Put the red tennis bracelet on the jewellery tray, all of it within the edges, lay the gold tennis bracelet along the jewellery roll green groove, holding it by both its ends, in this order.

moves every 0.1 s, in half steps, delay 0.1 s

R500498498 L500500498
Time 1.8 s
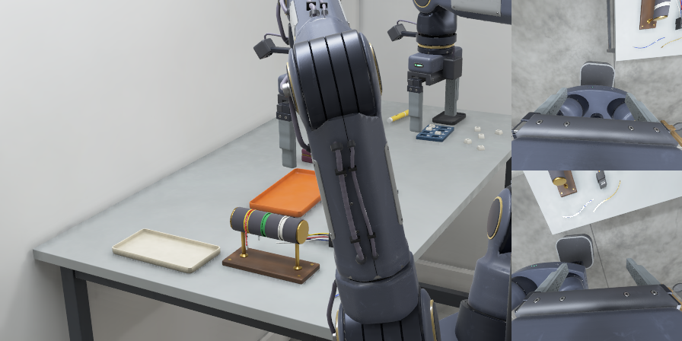C520 R574618617500600500567500574110e618559552 L516608552500600500567500574110e516559474

B501496503
R502500498 B503486511
B506472523
B509459533
B512450539
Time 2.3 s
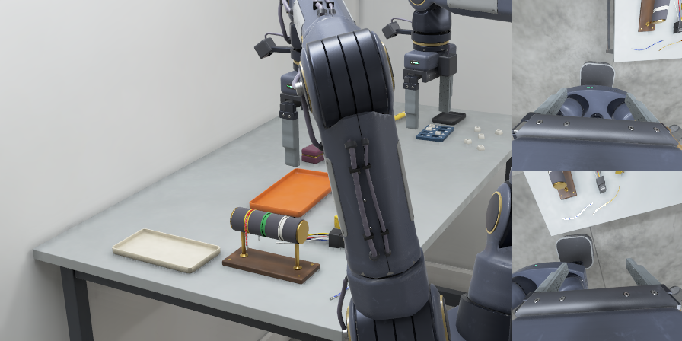C520 R573618626500600500562500578110e621559564 L518608557500600500562500578110e524559480

B514444544
L500498500 B514442546
B514443546
B512450540
B510458534
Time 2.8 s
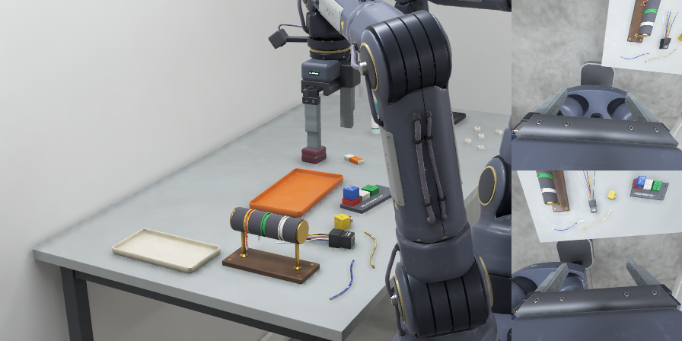C520 R567618650500600500550500587110e624559592 L524608574500600500550500587110e539559495

B507470524
B504483514
hold
hold
hold
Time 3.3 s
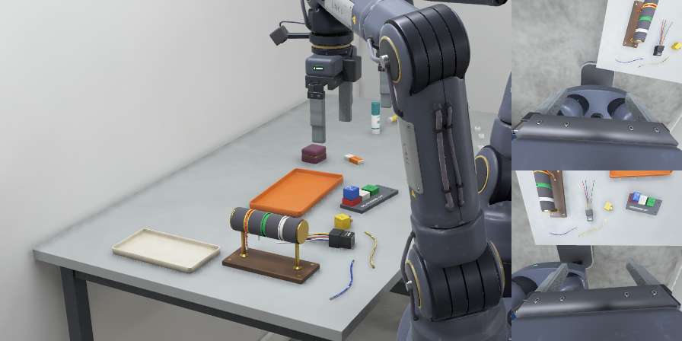C520 R564618658500600500544500590110e624559608 L525608579500600500544500590110e547559505

hold
hold
hold
hold
R496504498500496502493
R488510500498492506486
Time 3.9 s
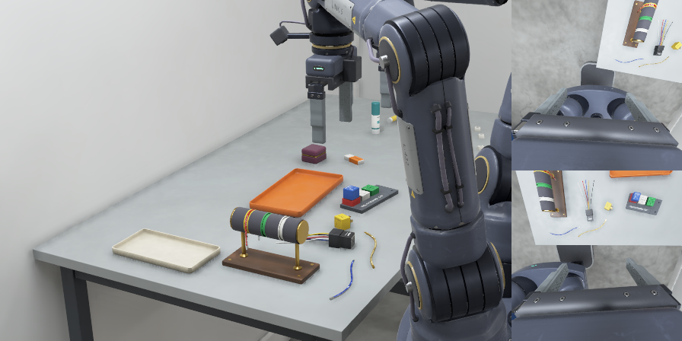C520 R564618658500600500544500590110e624559608 L525608580500600500544500590110e547559505

R478520500498486510500
R468528502496480514480
R458536502496474518500
R452542504496472520493
R450544502494470520500
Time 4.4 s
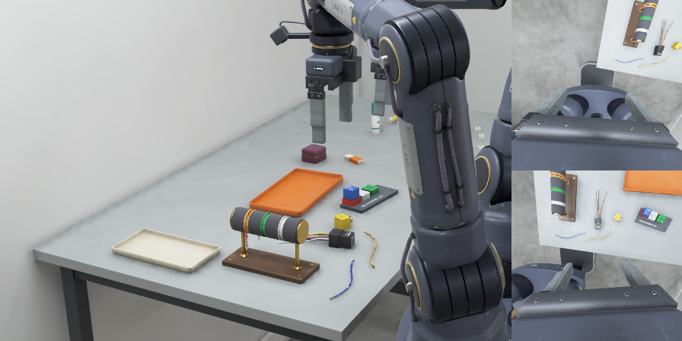C520 R556625659490599496530507595090e623559613 L525608579500600500544500590110e547559505

R450544502494470520493
R450544502496470522500
R452544504496470522493
R452544502494470522500
R450544504494470522493
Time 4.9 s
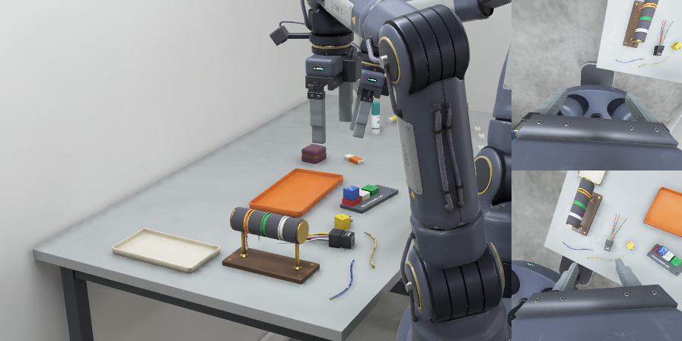C520 R543637660474596486500515599069e620561626 L525608579500600500544500590110e547559505

R450544504496470520500
R450544502496470520493
R452542502494470522500
R452544502494470522494
R452542504496472520500
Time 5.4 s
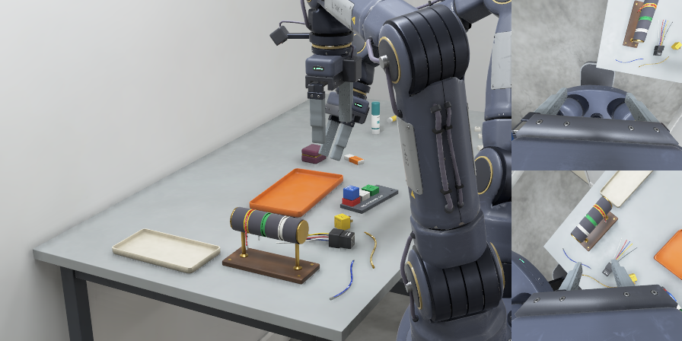C520 R527651661462587469465517592050e612569647 L525608580500600500544500590110e547559505

R450542502496472520493e475552576
R452542502494470522500
R452544502494470522493
R452542502496472520500
R450542502496470520493
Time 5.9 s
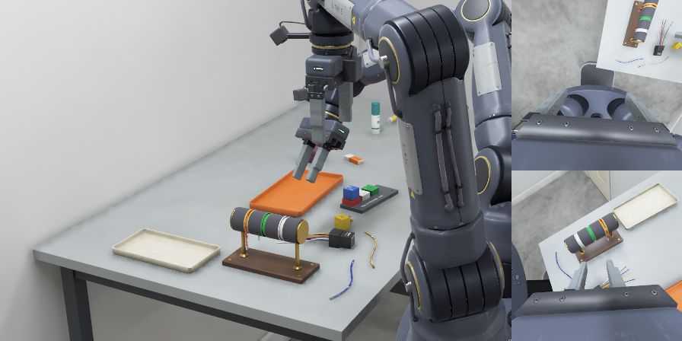C520 R515662662457578455441513579035e606582664 L525608580500600500544500590110e547559505

R450542502494470520500
R452542502494472520500
R458540502496474518500
R464532500498478516500
R474522498498484512500
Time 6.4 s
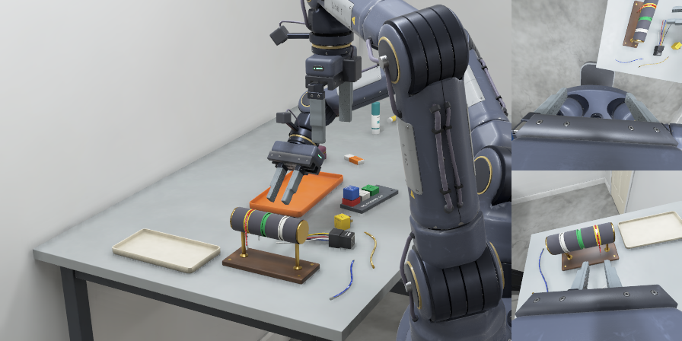C520 R501675664459567438418503558028e593606679 L525608580500600500544500590110e547559505

R484512498498492508500
R492506498500496504500
hold
R502498498
hold
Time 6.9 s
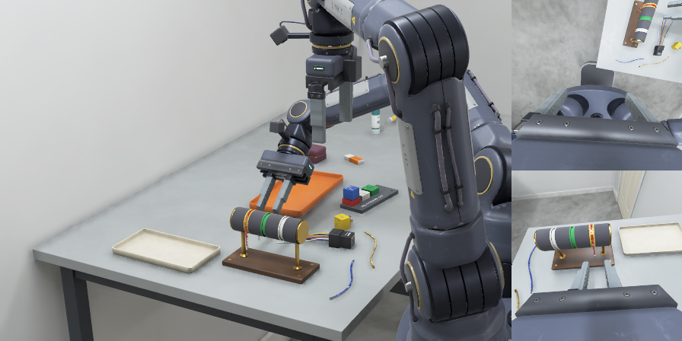C520 R498678664460564435415500552028e591610681 L525608580500600500544500590110e547559505

hold
hold
hold
R502496496
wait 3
R498502492500500500497
R494508484500500500495
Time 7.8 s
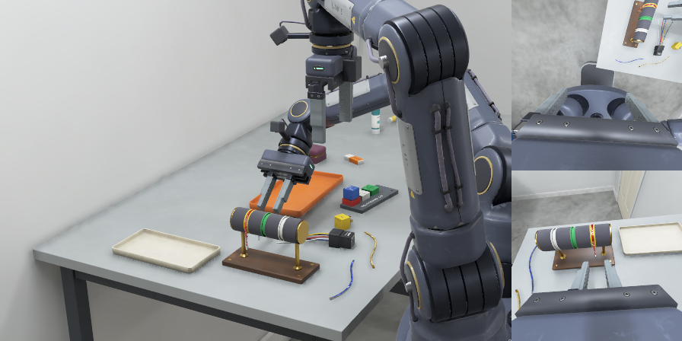C520 R498678664460564435415500553028e591609681 L525608580500600500544500590110e547559505

R490516476
R486522470500498500500
R486524468
R486524468500500500495
R486524468500500500500
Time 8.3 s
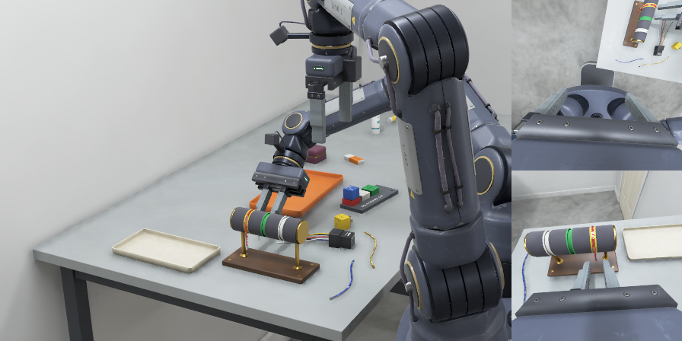C520 R494683657460564434414500552018e588612681 L525608580500600500544500590110e547559505

R488522470
R490518474
R492514480
R496506488
hold
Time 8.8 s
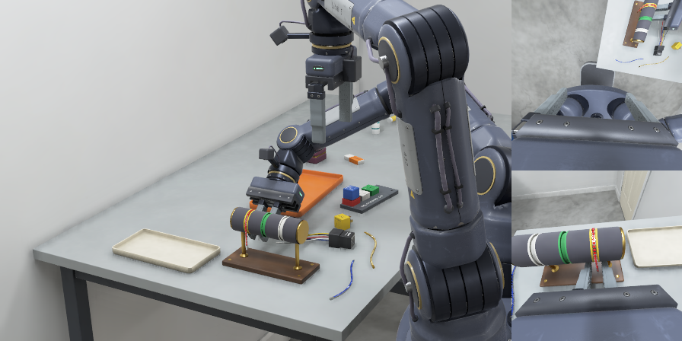C520 R491688651460564434414500552018e584615681 L525608580500600500544500590110e547559505

hold
R502498500500500500482
hold
hold
hold
hold
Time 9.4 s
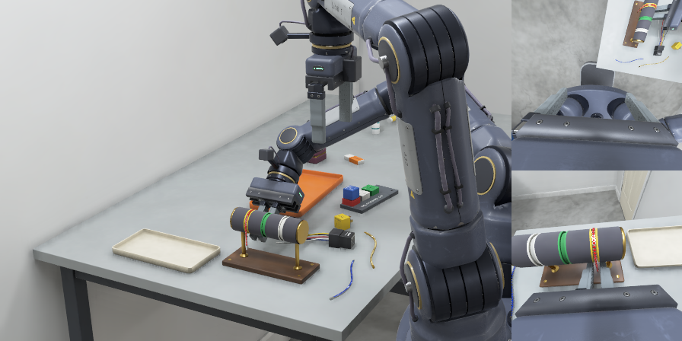C520 R491688651460564434414500552003e584615681 L525608580500600500544500590110e547559505

hold
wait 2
R502494500
R506490506
R510482514
R514472518
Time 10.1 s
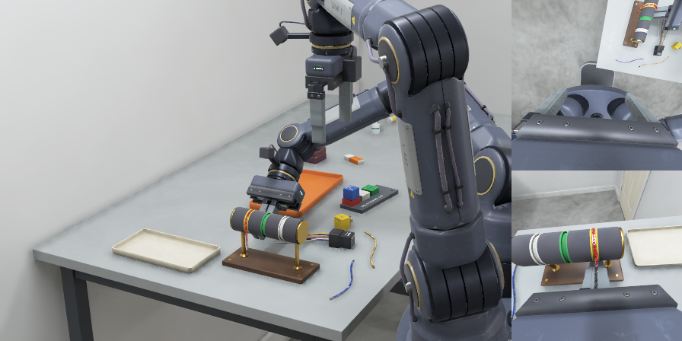C520 R492687652460564434414500552003e584614681 L525608580500600500544500590110e547559505

R514456520
R514438520
R510422516
R506412510
R502402506502504500500
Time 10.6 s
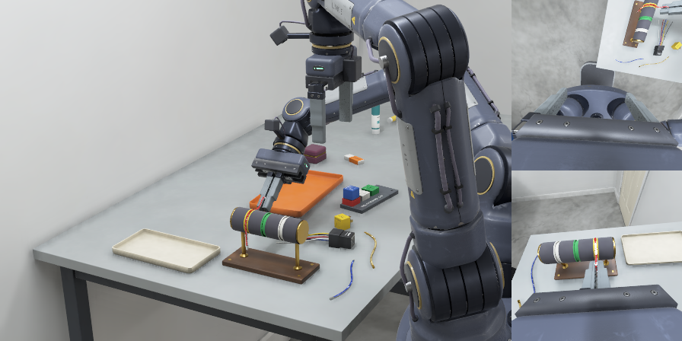C520 R495672658460564434415500552003e589607679 L525608580500600500544500590110e547559505

R496398504502510500500
R488392504500516500500
R484394502500520498500
R478406502502522498500
R472418502502526498500
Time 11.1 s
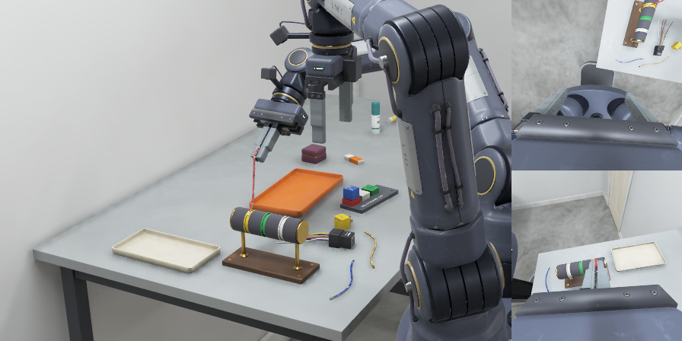C520 R492642659452566442423500564003e594590670 L525608580500600500544500590110e547559505

R464442500502530498500
R458466496502534498500
R450490490502536498500
R444508490502538498500
R442518488502538496500
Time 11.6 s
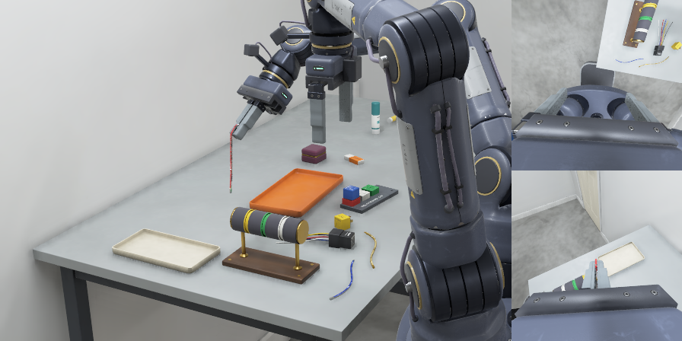C520 R481635659439568458444501583003e592584664 L525608580500600500544500590110e547559505

R442524488504538496500
R444528488504534498500
R448532488502530498500
R456540490502524498500
R464546492502518498500
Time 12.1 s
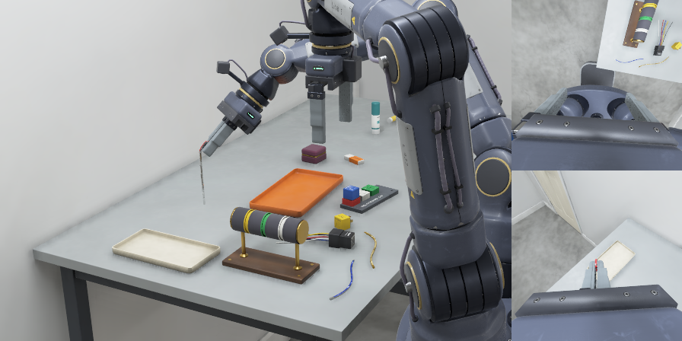C520 R465644656432570481474501597003e580581657 L525608580500600500544500590110e547559505

R474552492502512500500
R482552494
R488548494500502500500
R490540496
R494526498
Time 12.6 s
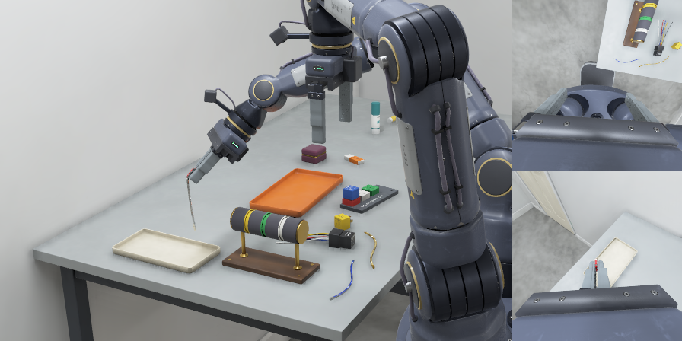C520 R459656655431571485480500598003e573584657 L525608580500600500544500590110e547559505

R496516498
hold
hold
R502498498
hold
